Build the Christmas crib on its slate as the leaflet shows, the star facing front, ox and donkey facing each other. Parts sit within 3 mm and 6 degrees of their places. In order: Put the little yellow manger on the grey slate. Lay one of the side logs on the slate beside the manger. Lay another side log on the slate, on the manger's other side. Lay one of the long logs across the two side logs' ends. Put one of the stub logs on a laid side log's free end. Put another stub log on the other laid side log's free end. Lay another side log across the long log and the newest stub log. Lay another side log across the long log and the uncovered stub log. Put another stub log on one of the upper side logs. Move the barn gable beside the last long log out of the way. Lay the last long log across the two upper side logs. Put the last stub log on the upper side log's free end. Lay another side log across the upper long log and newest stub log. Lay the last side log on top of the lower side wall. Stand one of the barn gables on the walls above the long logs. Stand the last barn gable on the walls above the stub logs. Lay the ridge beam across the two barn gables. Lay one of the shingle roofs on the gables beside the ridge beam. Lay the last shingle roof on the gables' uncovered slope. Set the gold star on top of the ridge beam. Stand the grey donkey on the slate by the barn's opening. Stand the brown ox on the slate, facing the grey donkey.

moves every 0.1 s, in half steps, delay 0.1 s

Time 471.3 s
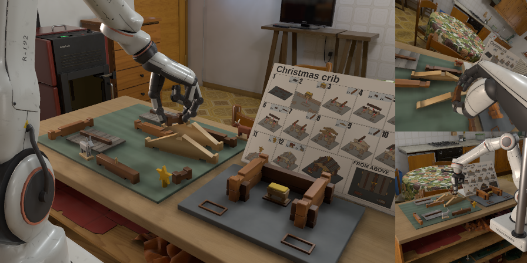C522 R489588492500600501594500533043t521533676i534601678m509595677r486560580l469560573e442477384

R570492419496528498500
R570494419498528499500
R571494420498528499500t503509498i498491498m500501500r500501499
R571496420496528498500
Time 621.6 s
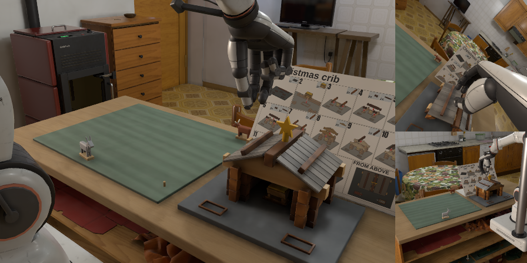C522 R529558444508600497560498580021t521546676i534587677m509588678r486557594l469555585e433472351

R398506545493504497500
R400508544493504497500
R402510545493504497500
R402514545493504497500
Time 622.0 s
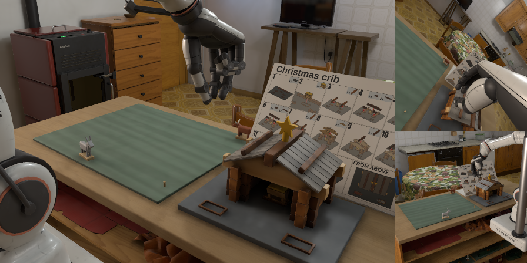C522 R508559454513599491562499578021t521546676i534587677m509588678r486557594l469555585e430473345

R402516545493504497500
R402516545493502497500
R401518543492502499500
R403520543492504499500
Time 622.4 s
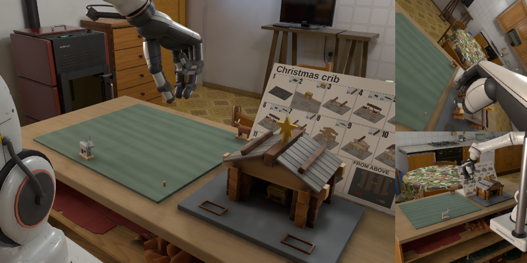C522 R487562464517597485565501576021t521546676i534587677m509588678r486557594l469555585e434472347

R402522545493504497500
R403524543492504499500
R406526542492504499500
R408528543490504498500
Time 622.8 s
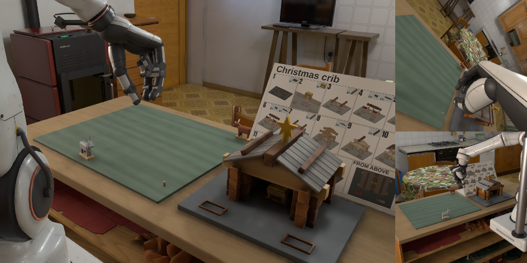C522 R466567473520596479567502574021t521546676i534587677m509588678r486557594l469555585e436472359

R406532542490504498500
R406534542492504499500
R408536541493504497500
R411542540493504497500
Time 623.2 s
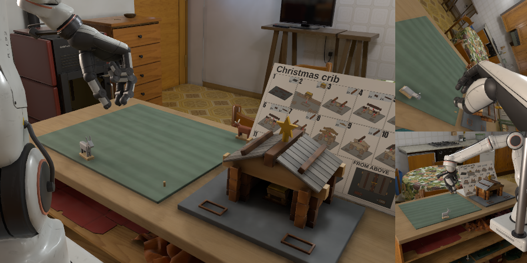C522 R445574483523593472570505571021t521546676i534587677m509588678r486557594l469555585e432475376

R416550538492504499500
R421556536494504499500
R435560529496502500500
R455560520496500500500
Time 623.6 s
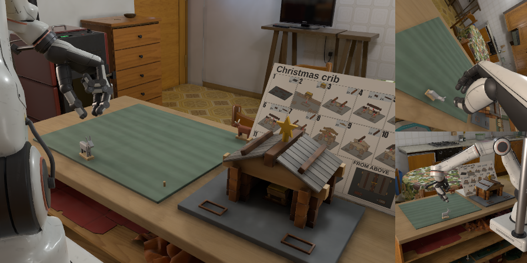C522 R428585491525591466573506569021t521546676i534587677m509588678r486557594l469555585e423483394

R476546509
R493528501
R501510498
R503500499502500501500
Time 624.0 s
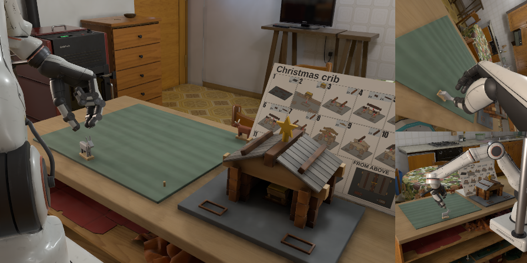C522 R423594493525590464572508569021t521546676i534587677m509588678r486557594l469555585e418488402

hold
hold
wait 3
R503498497
hold
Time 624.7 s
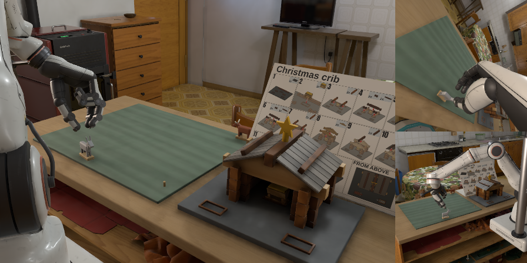C522 R423594494525590464572507569021t521546676i534587677m509588678r486557594l469555585e418488402

hold
hold
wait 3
R499512497
R498528495
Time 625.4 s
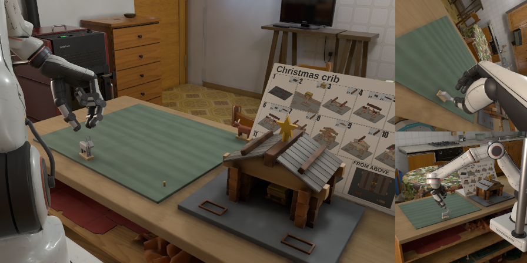C522 R423594494525590465572507569021t521546676i534587677m509588678r486557594l469555585e418488401

R498534495
R499532497
R499532497
R500532496
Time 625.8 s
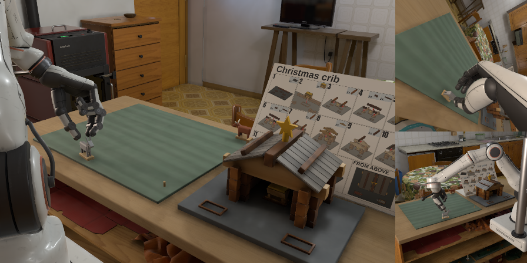C522 R423601493525590464572507569021t521546676i534587677m509588678r486557594l469555585e417490404

R500530496
R499530497t500502500i500499500m500498500
R499520497t500504500i500497500m500496500
R499510497t500504500m500496500
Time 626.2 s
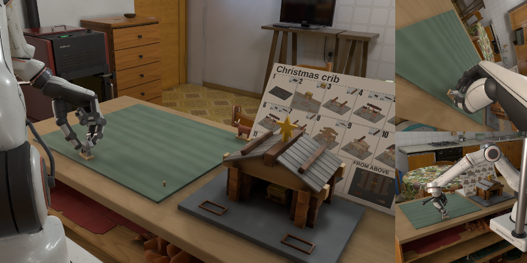C522 R422608493525590464572507569019t521547676i534587677m509587678r486557594l469555585e416492406

Rt500504500i500497500m500496500
Rt500504500i500497500m500496500
Rt500499500i500497500m500496500
Rt500501500i500501501m501500500
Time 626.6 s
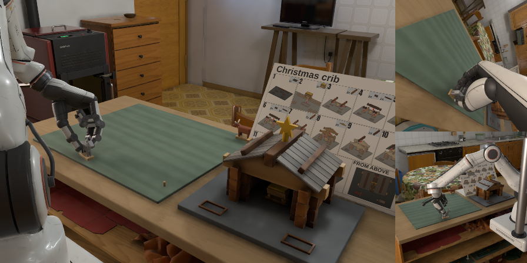C522 R422609493525590464572507569012t521550677i534583678m509582678r486557594l469555585e416492407

R502496496t500506498i499500500m500499499r500500499l501500499
R504486495500502500500t501511497i499498499m500498498r500500496l501501496
R508474491499506502500t501510497i499496498m499496498
R523466473501516503500r500500496l501501496
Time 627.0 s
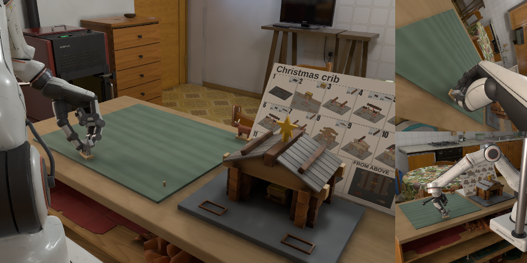C522 R423607492524590464573507568010t522552676i533584678m509583678r486557591l470556582e416492406

R538466453501528503500i500495498m500495498r500500496l501501497
R549472442499534502500t500508498r500501496l501501497
R553478442497538501500r500501496l500501497
R554482440497538501500
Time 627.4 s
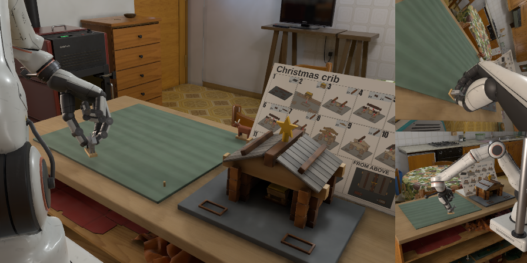C522 R430601482515591461585508551010t522552676i534583677m509582678r486558586l470557578e421487401

R556484441497538501500i499497499r499501496l500501497
R556488439497538503500
R556488441498538504500r500501497l500501497
R555488443499538502500
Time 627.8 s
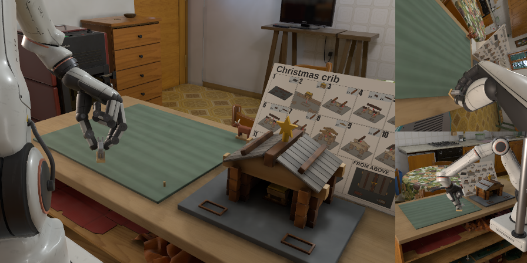C522 R441598470501591458596511525010t522552676i533584677m509582678r486559582l469559574e426483396

R557490444498538499500r500502498
R557492444497538501500
R557492444499538502500
R559494443499538502500
